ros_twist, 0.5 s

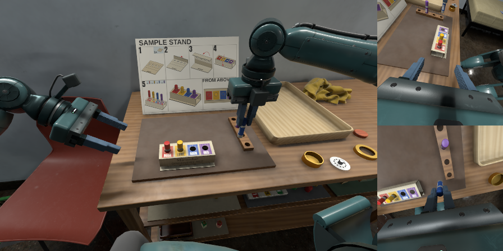R 397 -283 130, 0 -1 -100, -22 -98 1, 15. L 444 53 125, -17 -78 -60, -98 20 2, 75. Base. Head -18 40. Camera 110 -26 408, 73 -24 -64, -31 -95 0

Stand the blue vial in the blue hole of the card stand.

right_twist: {linear: {x: 0.019, y: 0.208, z: 0.000}, angular: {x: 0.01, y: 0.00, z: 0.00}}
right_gripper: {position: 0.010}
left_twist: {linear: {x: 0.000, y: 0.000, z: 0.000}, angular: {x: 0.00, y: 0.00, z: 0.00}}
left_gripper: {position: 0.075}
cmd_vel: {linear: {x: 0.000, y: 0.000}, angular: {z: 0.000}}
head: {pan: 0.00, tilt: 0.00}
